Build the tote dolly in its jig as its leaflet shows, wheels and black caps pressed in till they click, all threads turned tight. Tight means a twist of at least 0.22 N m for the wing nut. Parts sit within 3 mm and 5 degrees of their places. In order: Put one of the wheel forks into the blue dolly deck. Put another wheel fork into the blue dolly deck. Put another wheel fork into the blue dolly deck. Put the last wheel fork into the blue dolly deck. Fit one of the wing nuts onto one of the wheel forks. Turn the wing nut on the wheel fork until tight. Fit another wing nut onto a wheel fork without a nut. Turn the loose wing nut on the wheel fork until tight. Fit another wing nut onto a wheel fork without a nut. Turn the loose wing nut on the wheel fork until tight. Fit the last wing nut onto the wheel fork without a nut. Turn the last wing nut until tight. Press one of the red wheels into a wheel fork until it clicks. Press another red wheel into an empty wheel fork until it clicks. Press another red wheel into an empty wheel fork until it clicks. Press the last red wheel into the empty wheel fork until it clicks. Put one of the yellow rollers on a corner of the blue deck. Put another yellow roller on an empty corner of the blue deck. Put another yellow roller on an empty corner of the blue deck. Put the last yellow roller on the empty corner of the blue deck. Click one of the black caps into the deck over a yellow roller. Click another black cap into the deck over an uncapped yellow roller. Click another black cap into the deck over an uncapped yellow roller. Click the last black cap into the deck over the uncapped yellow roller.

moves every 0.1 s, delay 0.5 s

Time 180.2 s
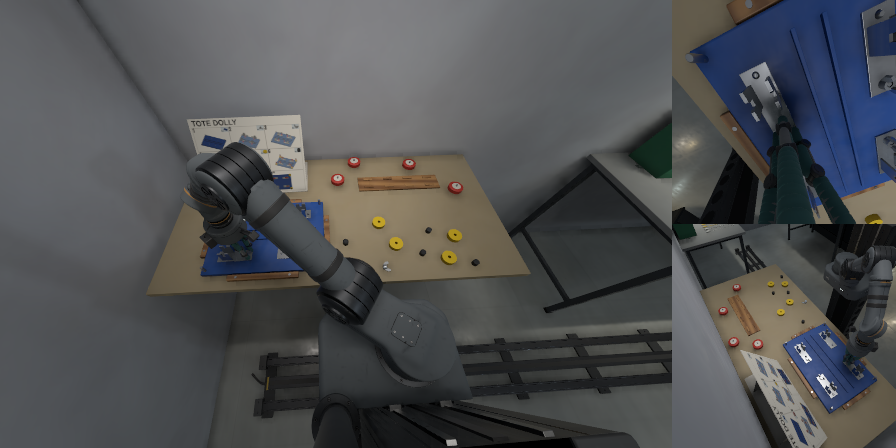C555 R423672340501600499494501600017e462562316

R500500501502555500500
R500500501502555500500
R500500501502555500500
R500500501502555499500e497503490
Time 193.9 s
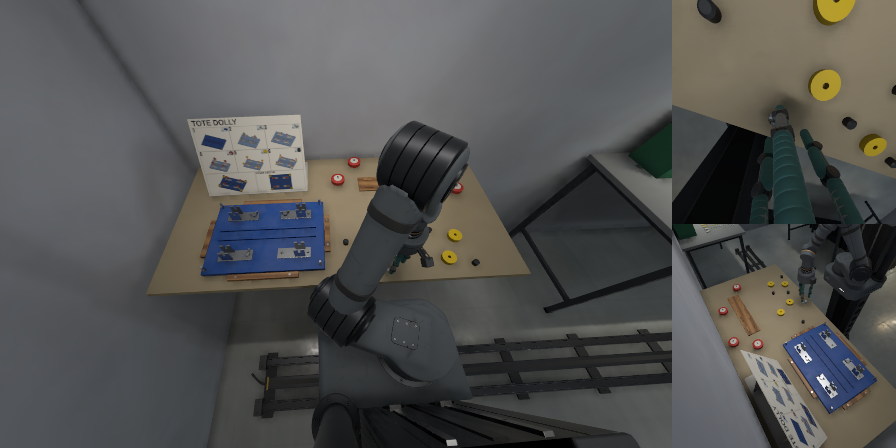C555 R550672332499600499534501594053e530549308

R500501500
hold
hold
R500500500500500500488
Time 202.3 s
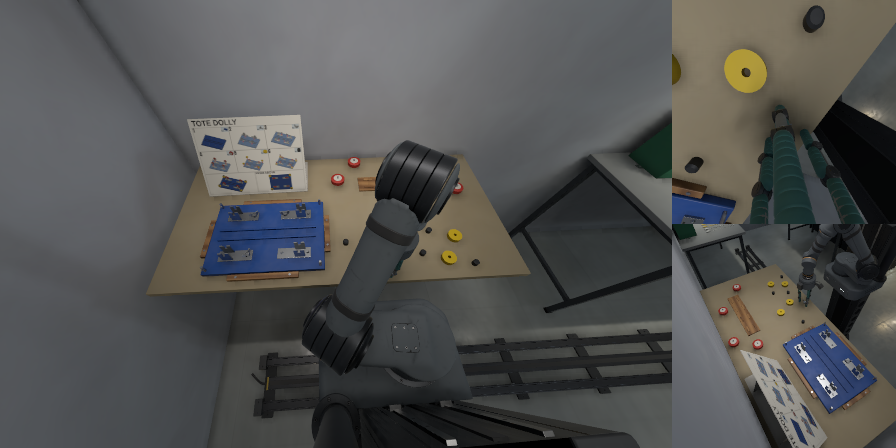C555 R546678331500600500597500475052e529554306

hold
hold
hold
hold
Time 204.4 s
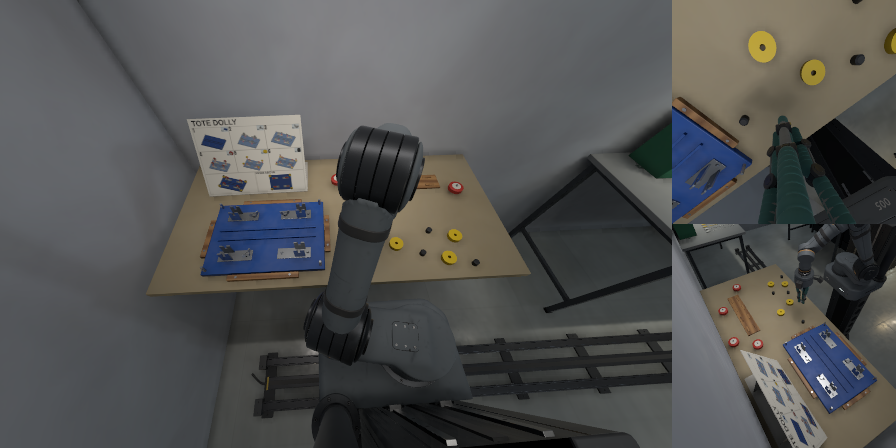C555 R531656347500600500596500529017e515546304

R500500500500455500500
R500500500500454500500e500503498
R500500500500455500500
R500500499500461500500
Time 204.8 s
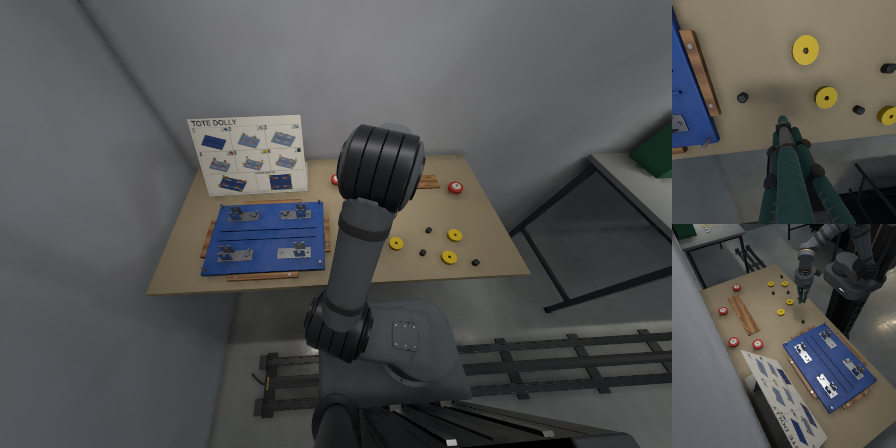C555 R531656347500600500562500578017e515546304

R500500500500469500500
R500500501500482500500
R500500500500494500500
R500500500500499500500
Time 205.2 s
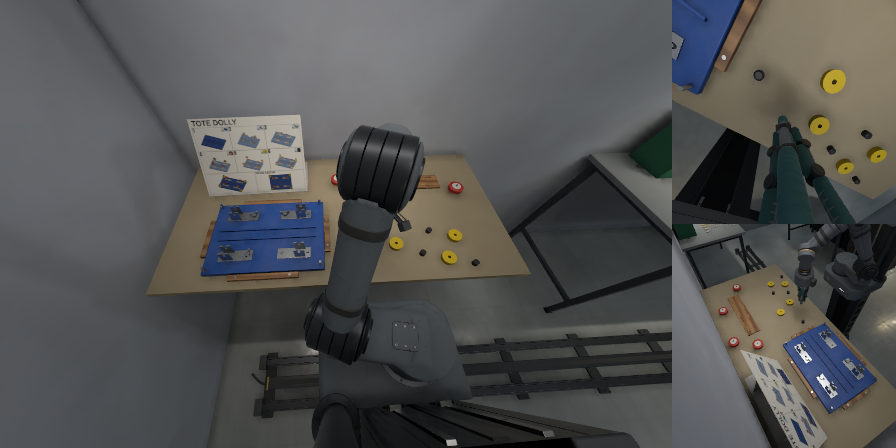C555 R531656347500600500499500600017e515546304

hold
B500501500
B500506500
B500516500
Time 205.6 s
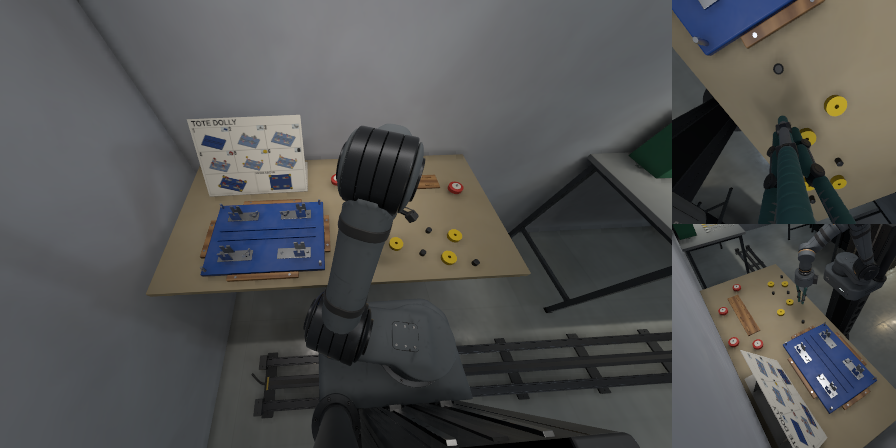C555 R531656347500600500469500595017e515546304

B501528500
B501539500
B500548500
B500555500
B501561500
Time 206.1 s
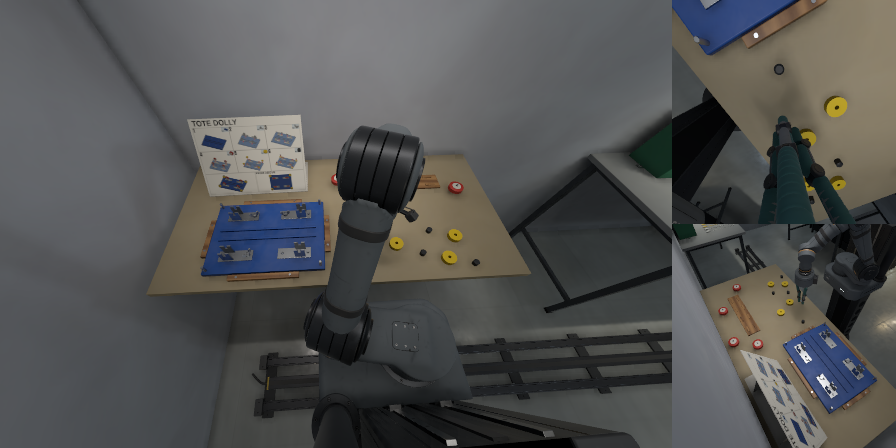C555 R531656347500600500469500595017e513546304

B501564500
B500566500
B500565500
B501561500
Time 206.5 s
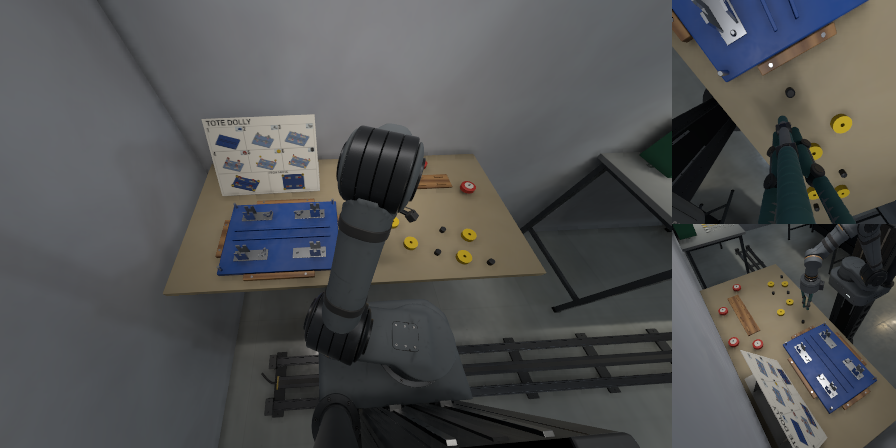C555 R531656347500600500469500595017e511546304

B501556500
B500550500
B500542500
B500532500
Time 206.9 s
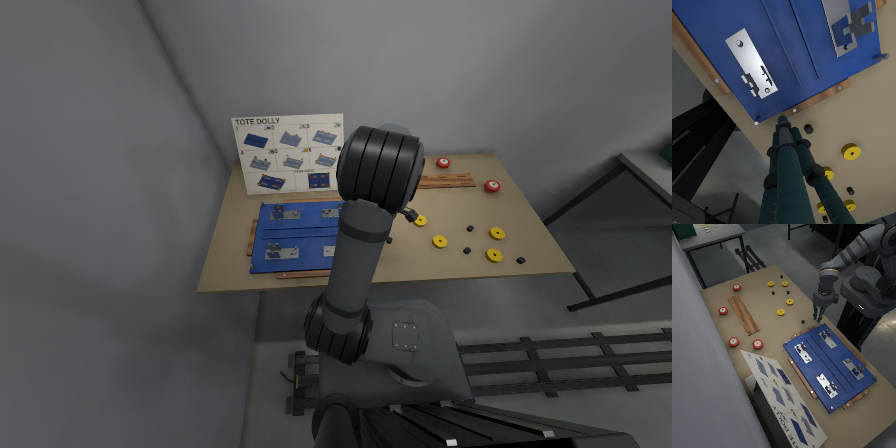C555 R531656347500600500469500595017e511546304

B500521500
B501509500
hold
hold
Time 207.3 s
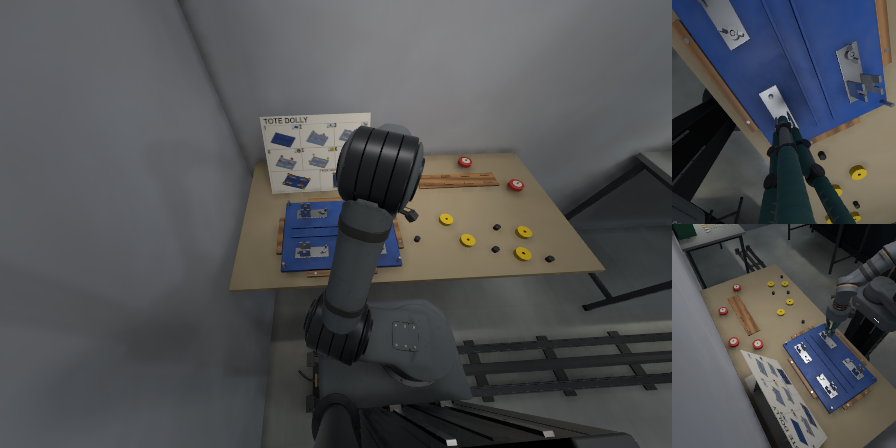C555 R531656348501600500469500595017e515546304

hold
hold
hold
hold
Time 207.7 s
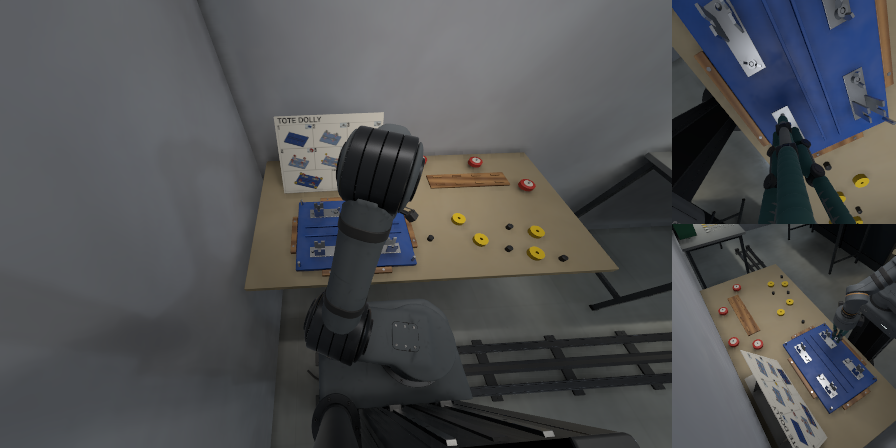C555 R531656347501600500469500595017e515546304

R502511499
R503522498
R503526497
R502524498
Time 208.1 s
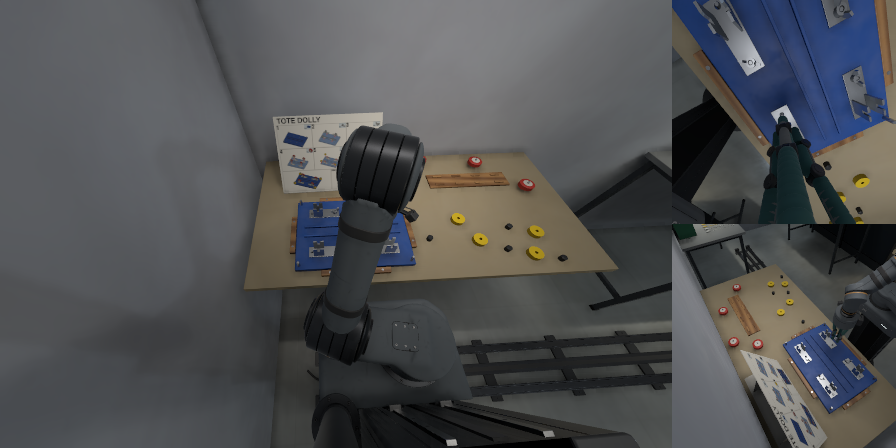C555 R531656347500600500469500595017e515546304

R501517499
R500511500500499500500
R500508500
R500507500
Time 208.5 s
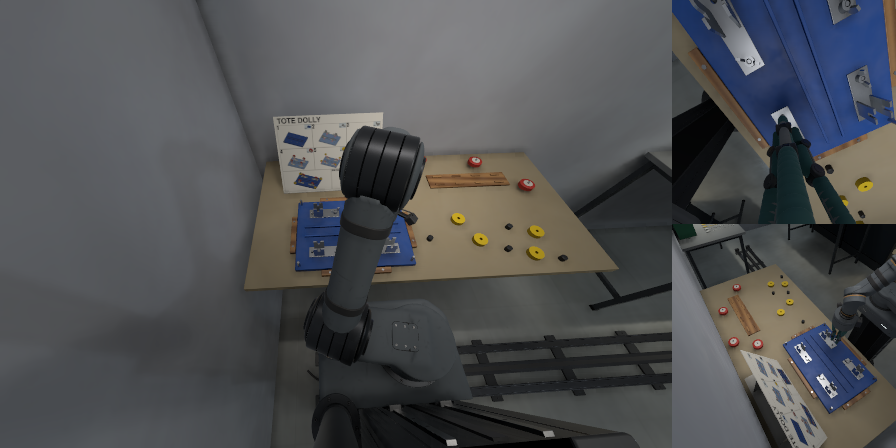C555 R532662347500600500469500595017e517549307

R500506500
R500505500
hold
hold
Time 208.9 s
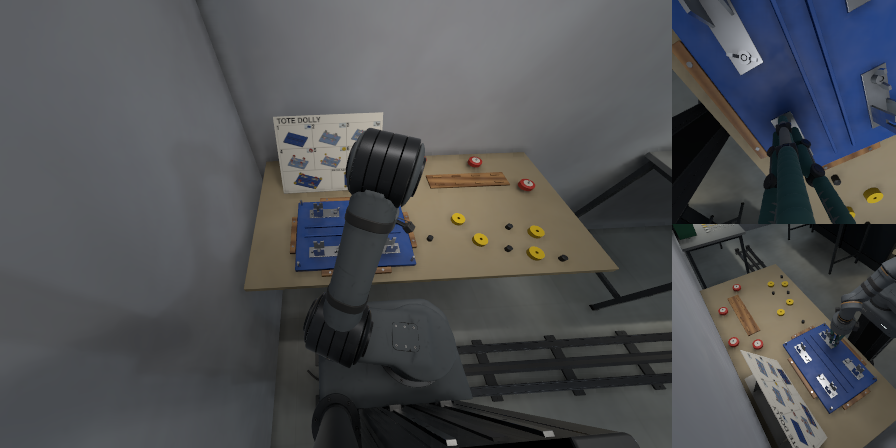C555 R532670347500600500468500595017e518552311

R500501500500508501500
R500501500500518500500
R500501500500530500500
R500501500500540500500
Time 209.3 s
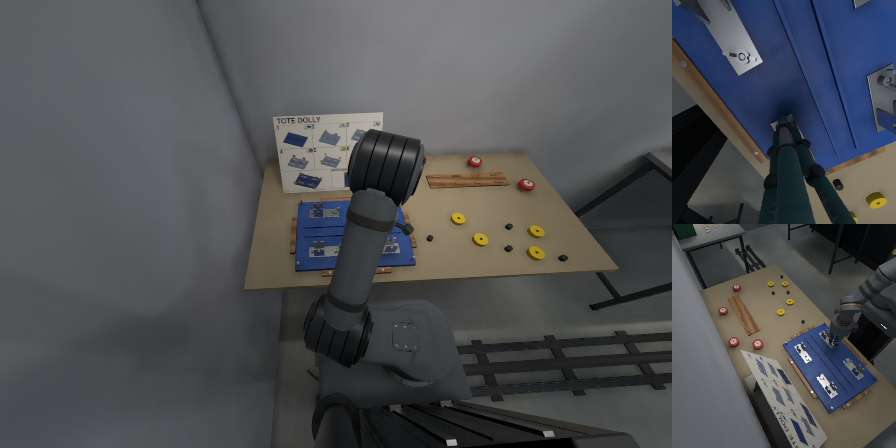C555 R532671347500600500468500595017e519553312

R499501500500548500500
R499501500500552501500e501501499
R499501500500553501500
R499501500500553500500
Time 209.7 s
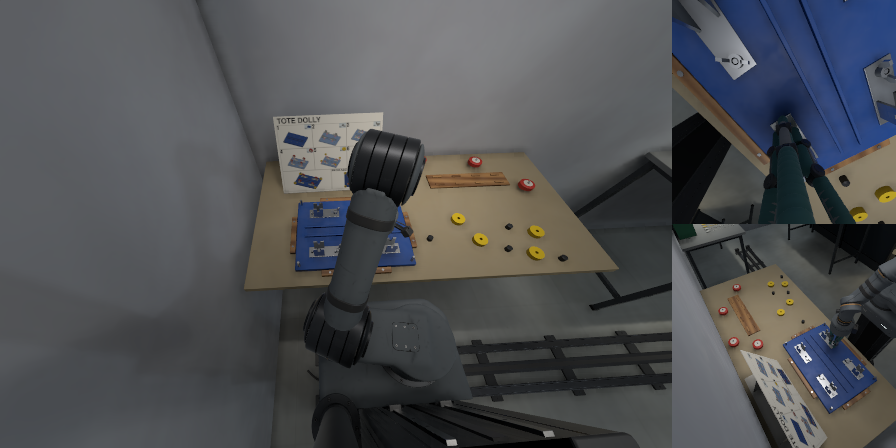C555 R532671347500600500486500599017e519552312

R499501500500553500500
R499501500500553500500
R499501500500553500500
R498501500500553500500e500503498
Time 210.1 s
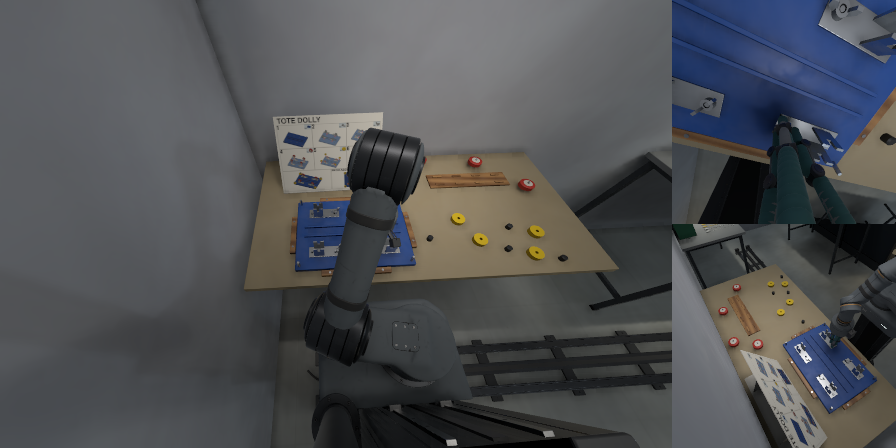C555 R532671347500600500555500583017e519553312

R498501500501553500500
R498501500501553500500
R498501500500553500500
R498501501500553500500
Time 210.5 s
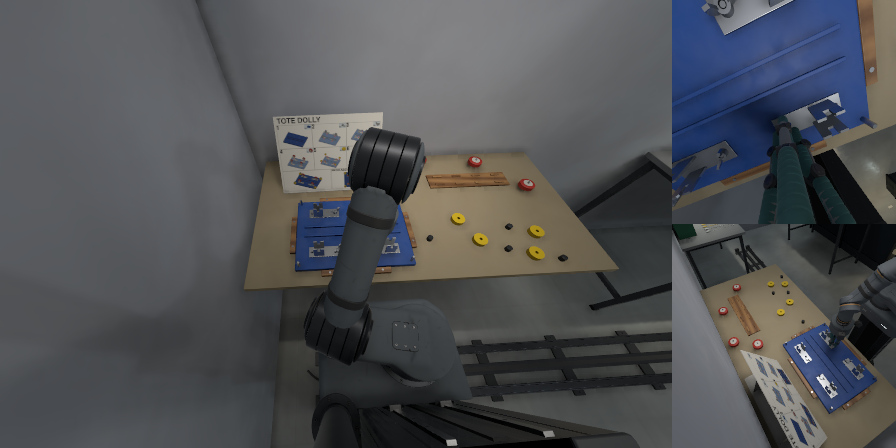C555 R533671347500600500598500519017e519552313

R498501501500553500500
R498501501500553499500
R499501501500553499500e499503499
R499501501500553499500
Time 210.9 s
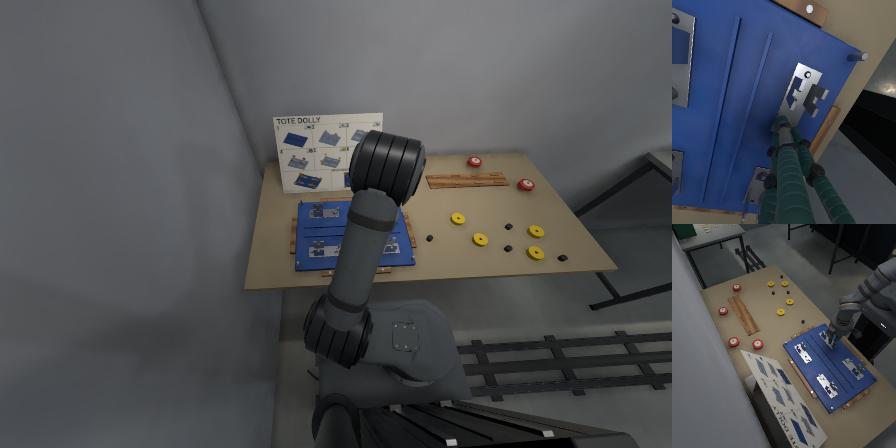C555 R533672347500600500576500435017e519553312

R499501501500553499500
R499501501500553499500
R499501501500553499500
R500501501500553499500
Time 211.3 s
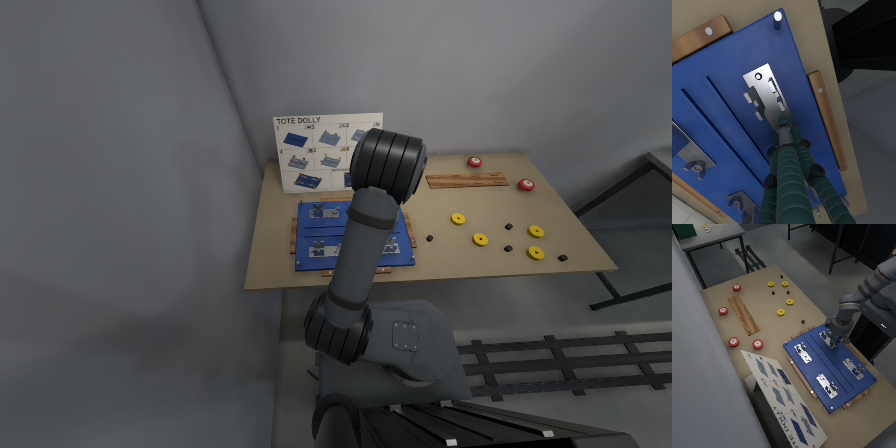C555 R533672347500600500517500401017e519553312

R500501501500553499500
R500501501500552499500
R500501501499548499500e499504500
R500501501499541499524
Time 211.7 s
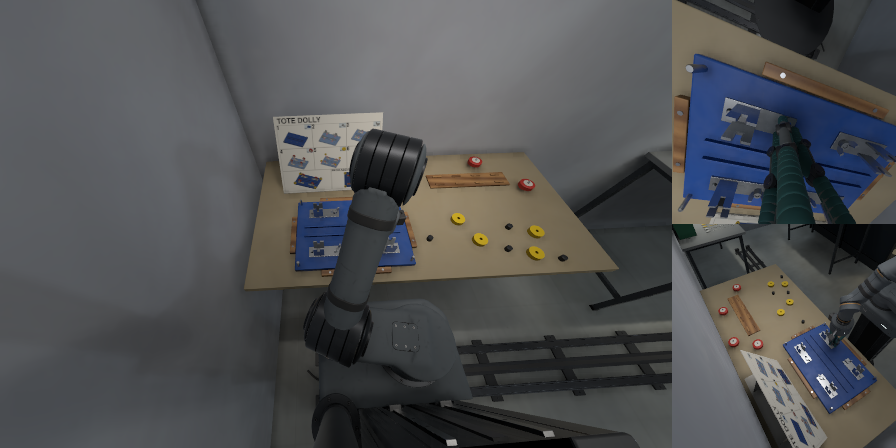C555 R533672347499600500441500419017e519552312

R501501501500530499500
R501501501500519500500
R500500500499510500500
R499499499499501500500
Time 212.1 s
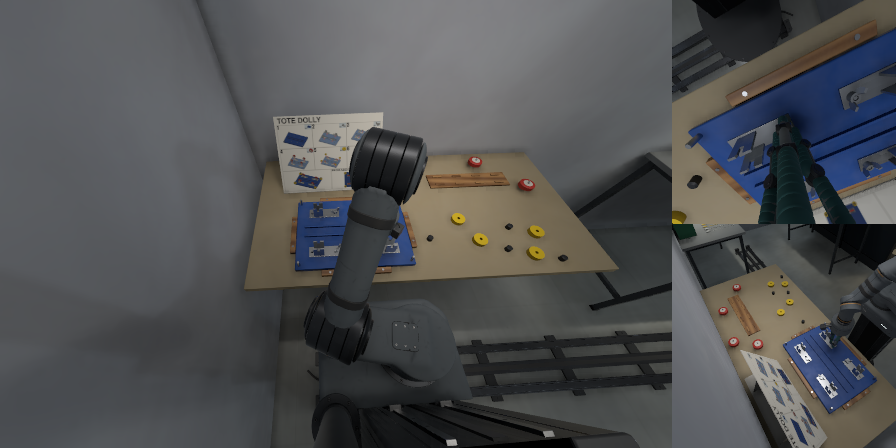C555 R533672346499600500401499484017e519552312

R499500500500487500500
R500500501500473500500
R500500500500459500500
R500500500500450500500
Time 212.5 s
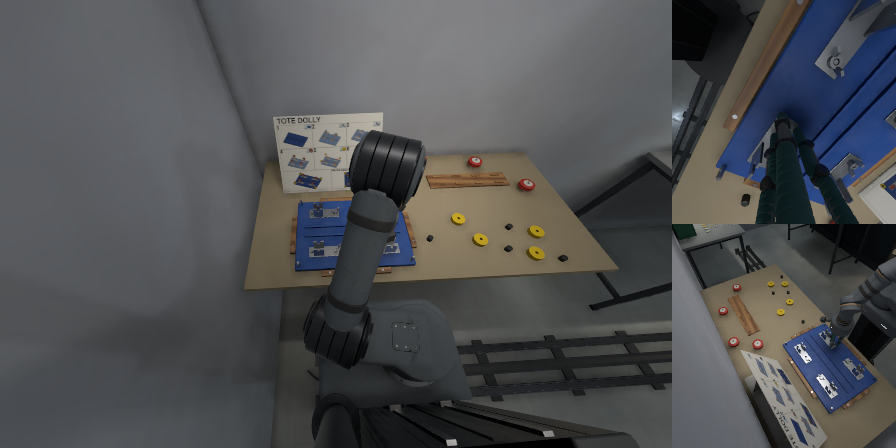C555 R533672346500600500403500523037e519553312

R500500500500446501500
R500500500500445501500e501502499
R500500500500445500500
R500500500500445500500
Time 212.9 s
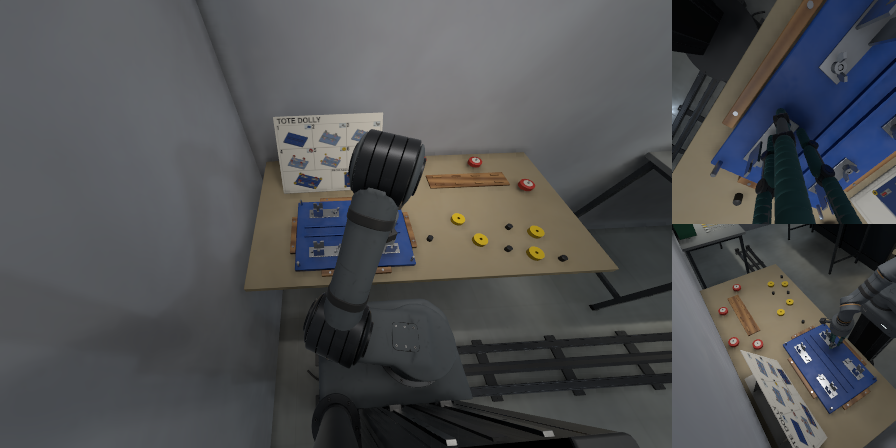C555 R532672347500600500401500487041e519553312

R500500501500445501500
R500500501500446501500
R500500500500446500500e499502498
R500500499500445500500
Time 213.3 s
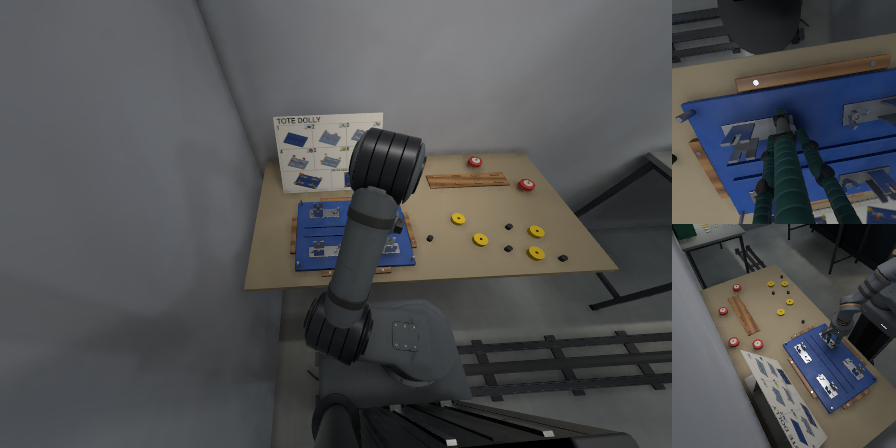C555 R532672346500600500434500425041e519553312

R500500499500445501500
R500500501500445501500
R500500501500446500500
R500500500500446500500e500503499
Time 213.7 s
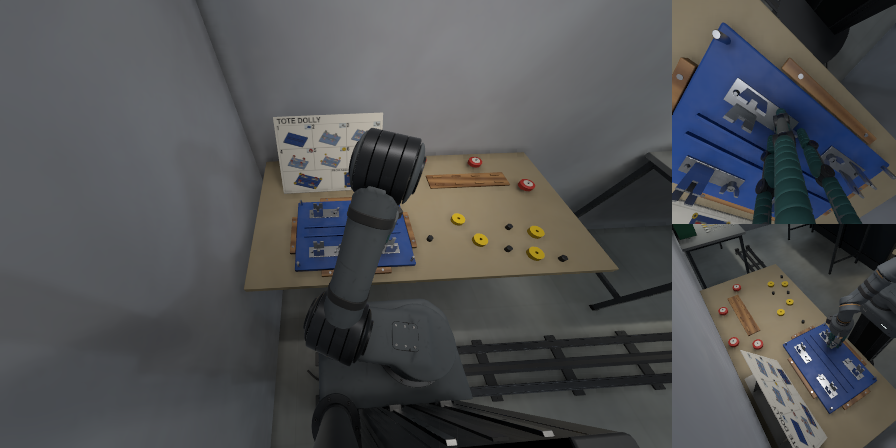C555 R532672347500600500521500402041e519553312

R500500500500445501500
R500500500500445501500
R500500500500445500500
R500500500500445500500
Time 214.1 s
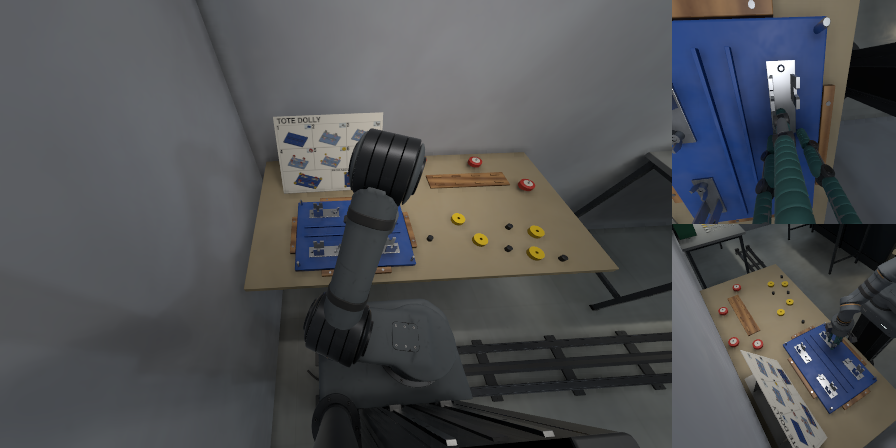C555 R532672347500600500581500441041e519552312

R500500500500445500500
R500500501500446500500e499502498
R500500501500446500500
R500500500500446500500
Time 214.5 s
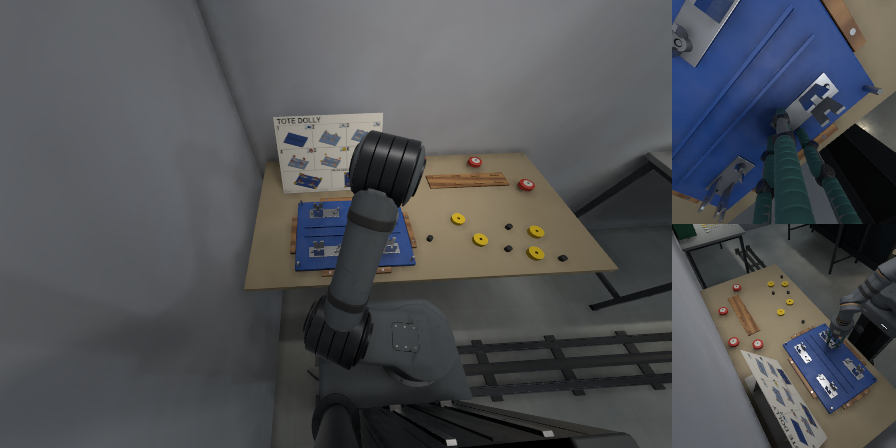C555 R532672347500600500595500530041e519553312

R500500500500447500500
R500500500500451500500
R500500500500462500500
R500500500499475500460
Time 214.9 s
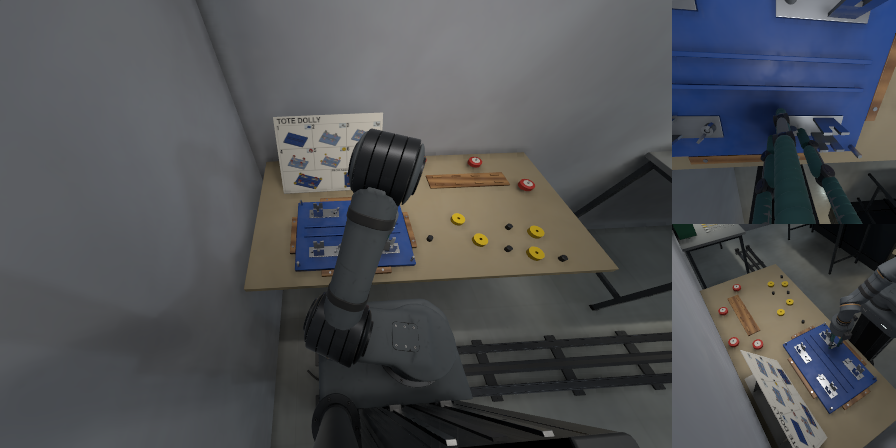C555 R532672347500600500552500586041e519553311

R500500500499485500500
R500500500500492500500
R500500500
hold
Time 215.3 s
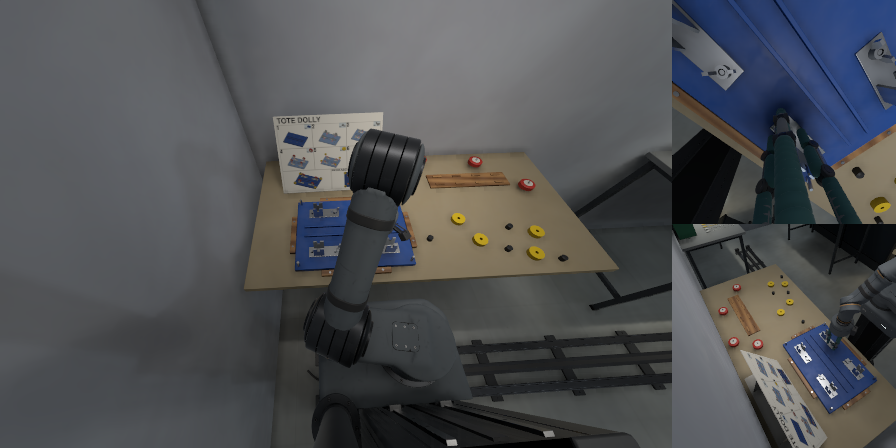C555 R532672347500600500479500598041e519552312

hold
hold
hold
R500500501500520500500
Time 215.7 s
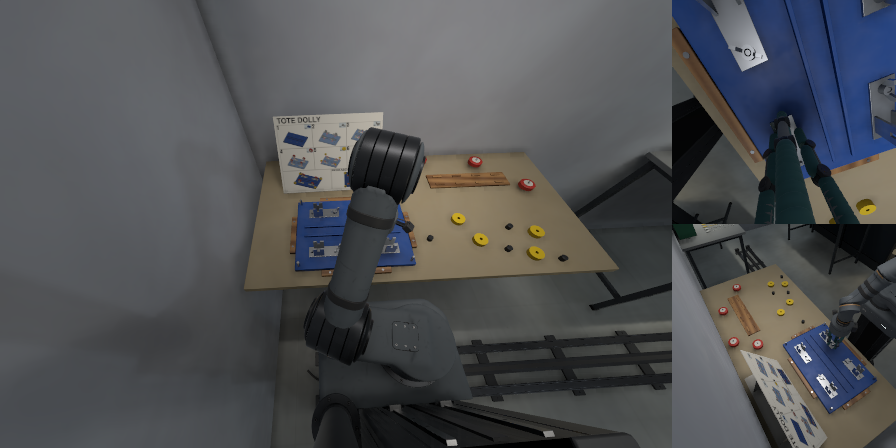C555 R532672347500600500459500591024e519552312

R500500501501540500500
R500500501501550500500e500501495
R500500500501554500500
R501500500500555499500
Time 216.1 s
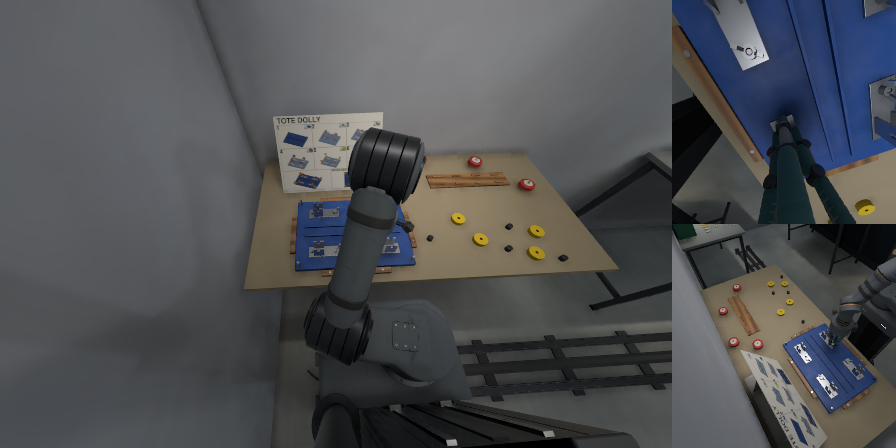C555 R532672347500600500459500591018e519552313

R500500500500555500500
R500500500500555499500
R500500500500555499500
R500500500500555499500
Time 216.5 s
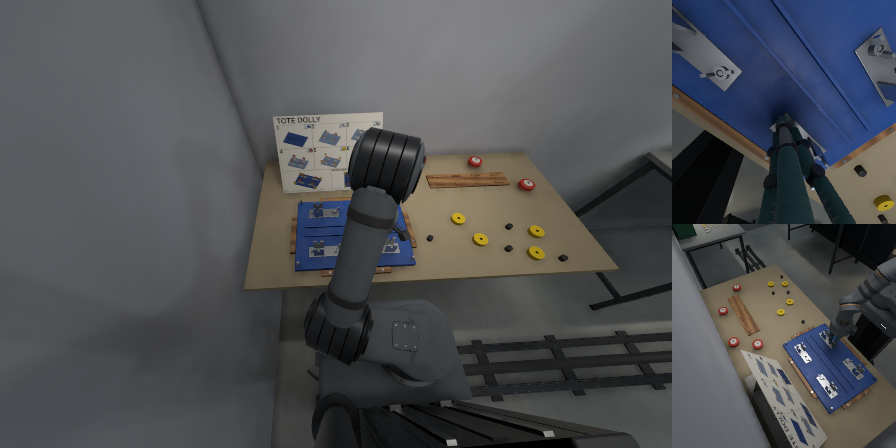C555 R532672347500600500517500598017e519553312

R500500499500555499500e499501497
R500500499500555499500
R500500499500555499500
R500500499500555499500
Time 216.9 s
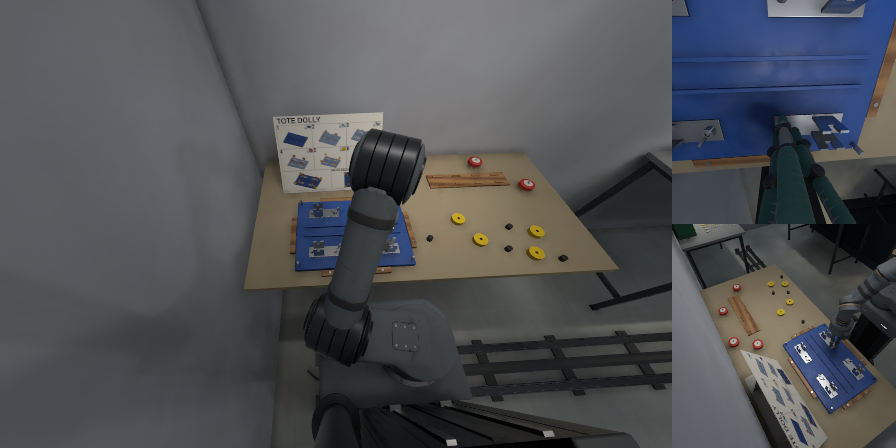C555 R533672347500600500585501553017e519553313

R499500499500555499500
R499500499500555499500
R499500500500555499500
R499500500499555499500e498501498
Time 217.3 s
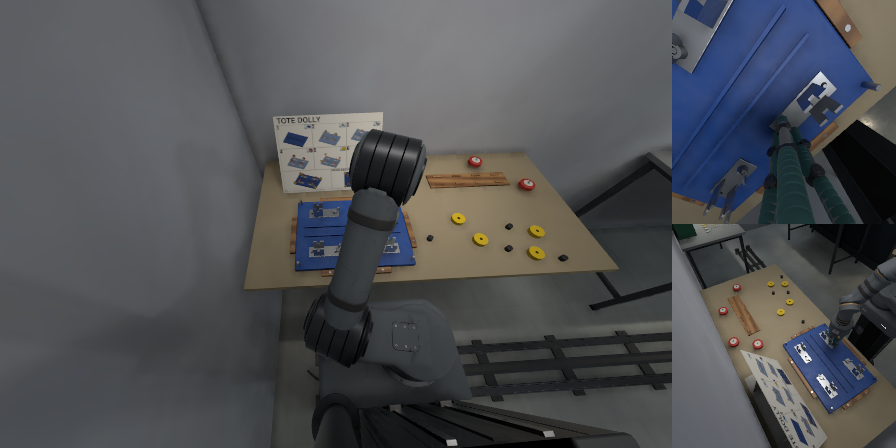C555 R533672347499600500596501473017e519553312

R499500500499555499500
R499500500500555499500
R499500500499555499500
R499500500499555500500
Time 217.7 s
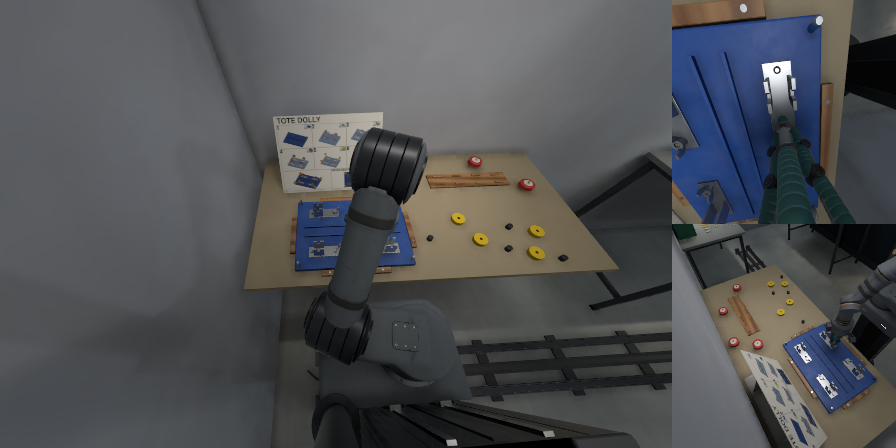C555 R533672347499600500545501411017e519552312

R499500501499555500500
R499500501499555500500
R499500501499554500500e499501498
R499500501499550500500
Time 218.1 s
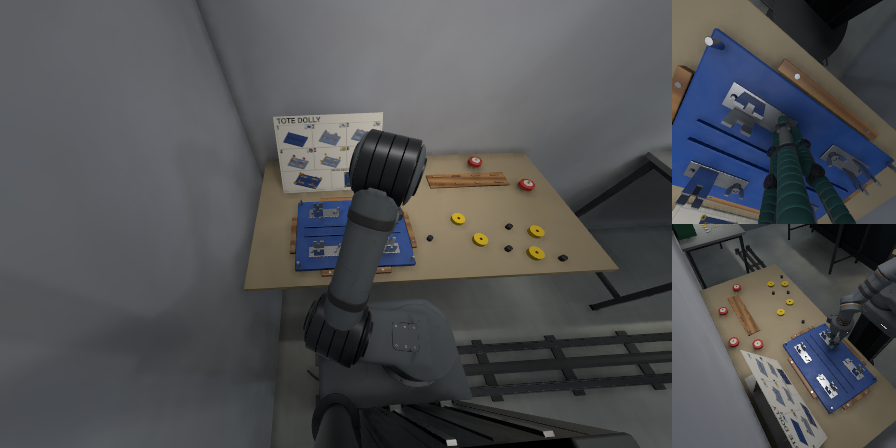C555 R532672347500600500455500411017e519552312

R499500501499543500523
R499500501499531500500
R500500500500520500500
R501500500500510500500
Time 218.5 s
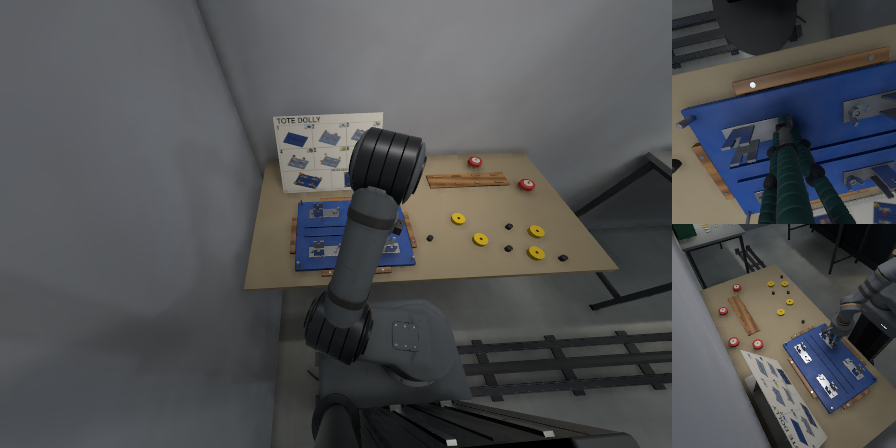C555 R532672347500600500407500463017e519553312

R501500500500501500500
R500500500500487500500
R500500500500473500500
R500500500500459500500
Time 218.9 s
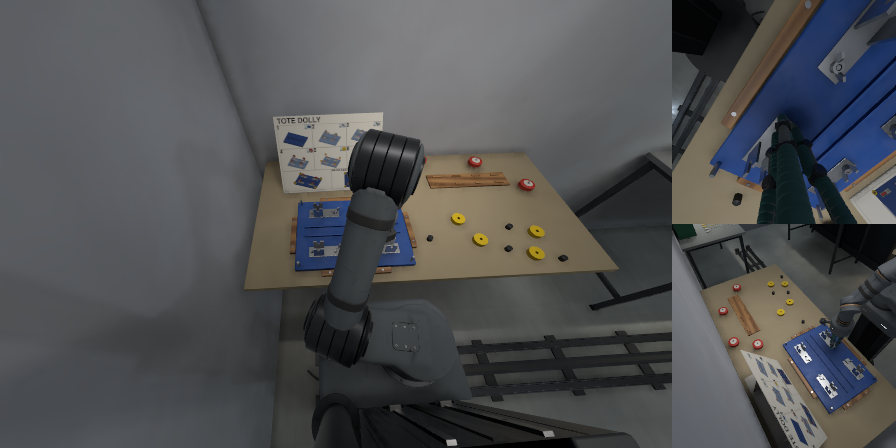C555 R532672347500600500402500519030e519553312

R500500500500450500500
R500500500500446501500e501503498
R500500500500445501500
R500500499500445500500
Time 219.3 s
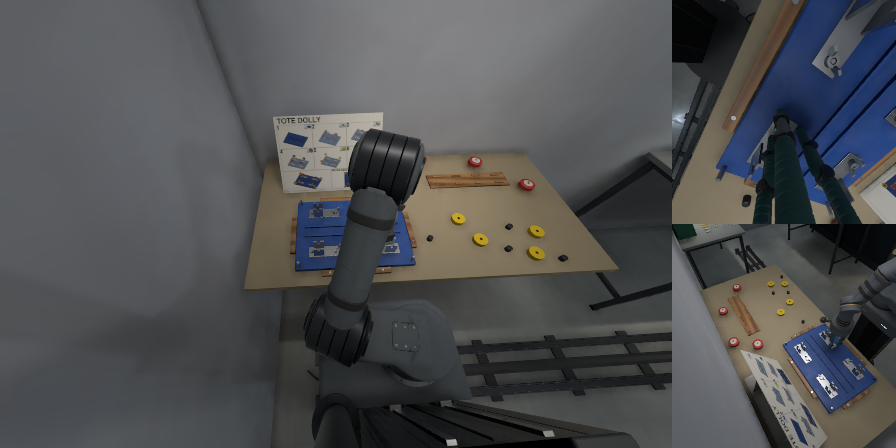C555 R532672347500600500401500511040e519553312

R500500500500445500500
R500500500500446500500
R501500500500446500500
R501500500500445500500
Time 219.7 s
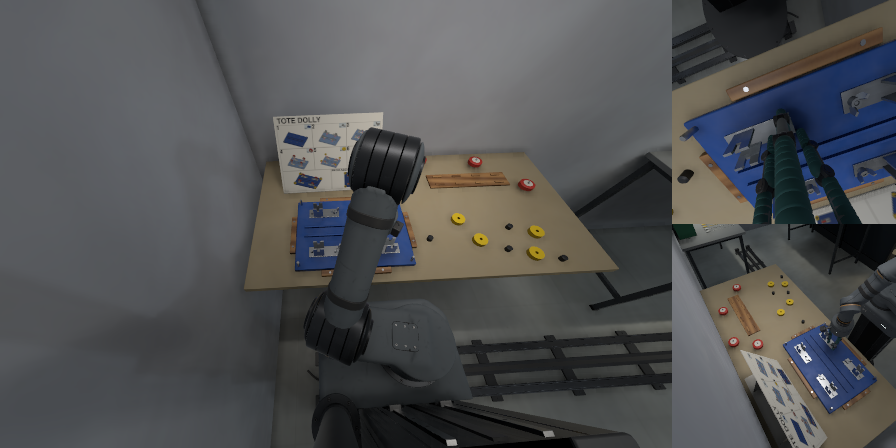C555 R532672347499600500420500440040e519553312

R500500500500445501500e501502498
R500500500500445501500
R500500499500445500500
R500500500500445500500
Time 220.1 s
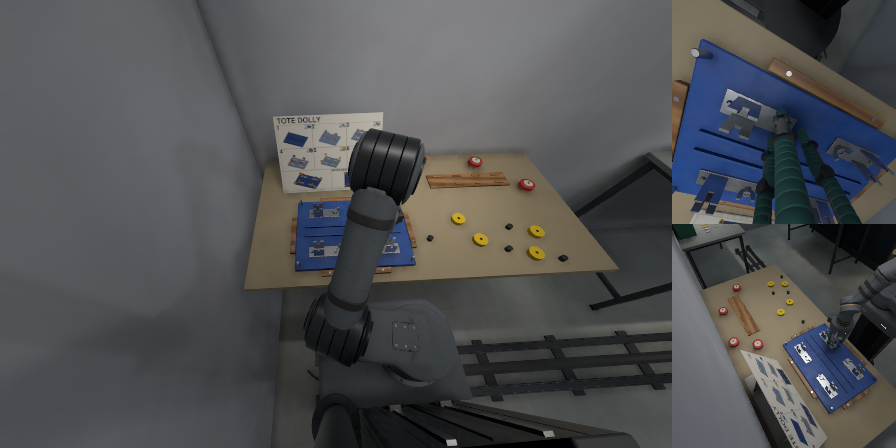C555 R532672347500600500500500400040e519552312

R500500501499446500500
R501500500500446500500
R501500500500445501500e501501498
R500500500500445501500
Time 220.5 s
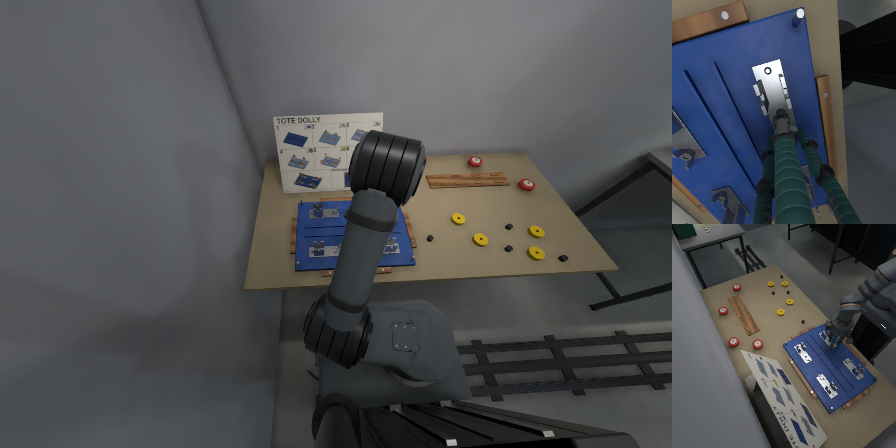C555 R533672347500600500574500433040e519553312

R500500499500445500500
R500501500500446500500
R500500500500446500500
R500500500500445500500
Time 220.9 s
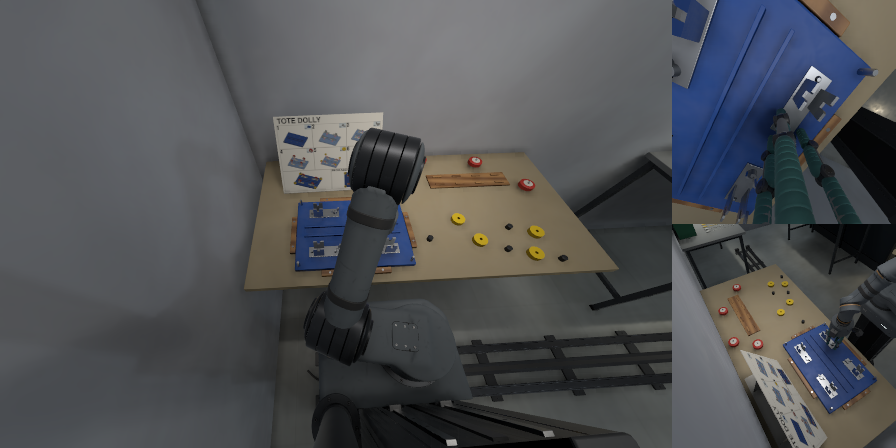C555 R533672347500600500600500499040e519553312

R500500500500445500500e499501497
R500500500500447500500
R500500499500452500500
R501500500500463500500
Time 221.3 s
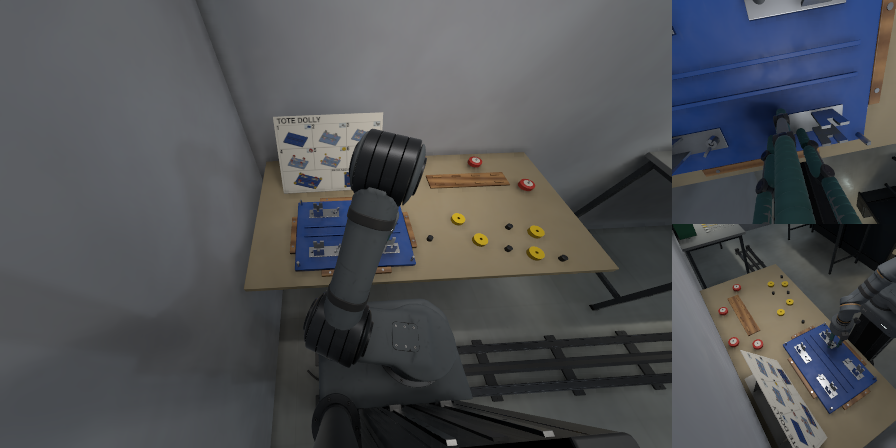C555 R533672347500600500568500573040e519553312

R501500501499474500460
R500500500499485500500
R500500500500493500500
hold
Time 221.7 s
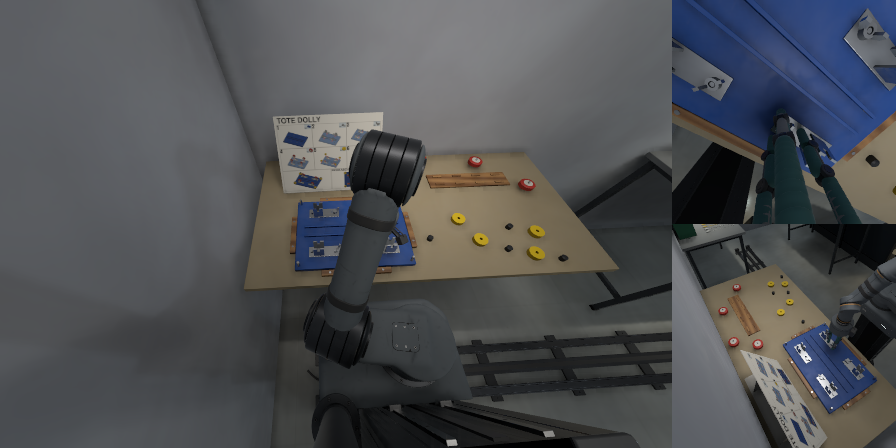C555 R533672347500600500494500600040e519553312

hold
hold
R500500501500500500500
hold
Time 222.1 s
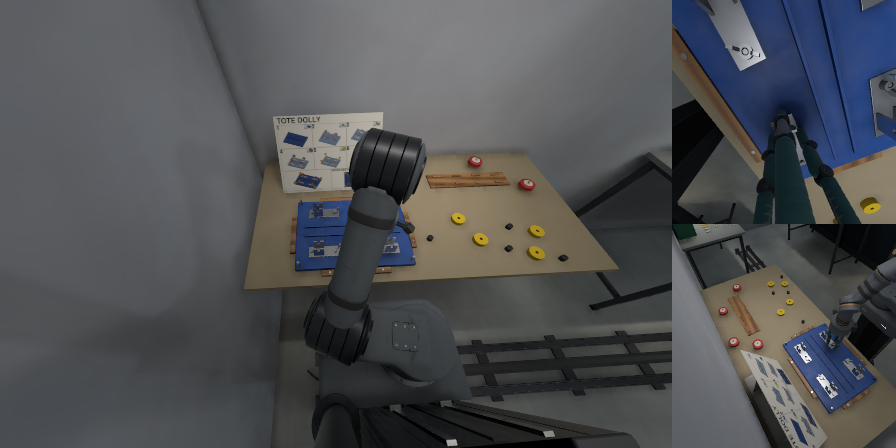C555 R533672347500600499461500592031e519553312

hold
R500500500500520499500
R500500500500540499500
R500500500500550499500
